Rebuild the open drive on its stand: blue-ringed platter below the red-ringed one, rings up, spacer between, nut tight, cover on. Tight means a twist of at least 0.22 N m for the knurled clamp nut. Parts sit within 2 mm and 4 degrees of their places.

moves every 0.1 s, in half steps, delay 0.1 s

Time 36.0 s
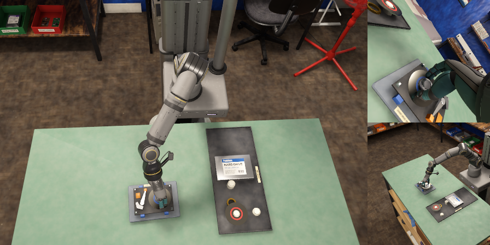C559 R488782337497600499530499405042t513513604i517567605m504569605e513697420

R498476498496500496500
R495472494495500494500t500498500i500502500m500501500
R493476487493500495500t500498500
R487486477
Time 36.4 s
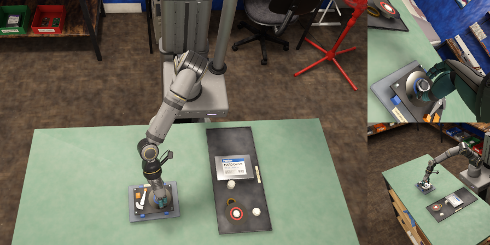C559 R487779337499600497530497405046t513510604i517569605m504569605e513696422

R485494473496500496500
R485500473495500494500
R488502479
R492504485
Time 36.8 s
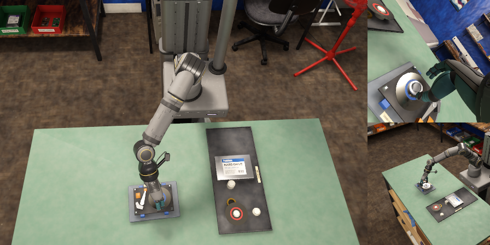C559 R485777333501600494530494405048t513509604i517570605m504570605e511697420

R495508492
R498508496
R498510500
R498510500
